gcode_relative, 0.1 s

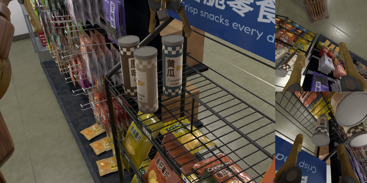R 557 -437 248, 34 -4 -94, 13 99 0, 100. L 430 -10 285, 0 1 -100, 0 100 1, 100. Camera -195 -597 533, 78 29 -55, 31 -95 -7

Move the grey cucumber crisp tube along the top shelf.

T1 G91 G1 X3.5 Y-1.0 Z-8.7
